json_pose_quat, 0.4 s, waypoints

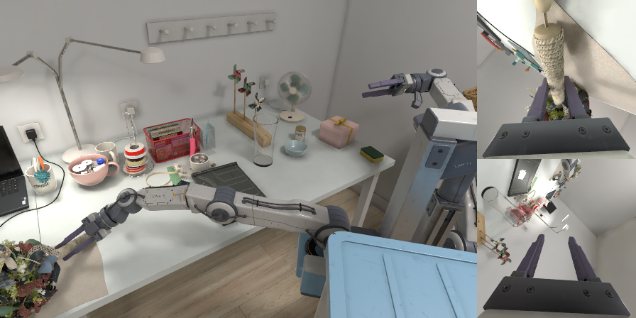R 716 90 402, -34 93 -13, -61 -11 79, 50. L 77 962 45, -61 66 -44, -30 -71 -64, 29. Camera -403 326 786, 82 17 -55, 22 -98 1
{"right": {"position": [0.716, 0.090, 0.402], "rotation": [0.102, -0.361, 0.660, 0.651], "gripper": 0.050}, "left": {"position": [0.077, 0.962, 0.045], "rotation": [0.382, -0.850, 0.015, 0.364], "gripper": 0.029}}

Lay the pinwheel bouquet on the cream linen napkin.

{"right": {"position": [0.716, 0.091, 0.402], "rotation": [0.102, -0.361, 0.661, 0.650]}, "left": {"position": [0.078, 0.962, 0.045], "rotation": [0.381, -0.850, 0.015, 0.364], "gripper": 0.040}}
